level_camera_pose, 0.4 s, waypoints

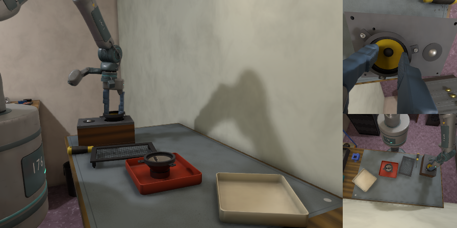R -274 213 1141, -9 100 0, -100 -9 -4, 44. Base. Camera 1140, 0 19 98, 100 2 0
R432553535491600500400491496044 B500500500

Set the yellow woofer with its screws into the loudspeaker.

R431555535491600500400491496046 B499499500
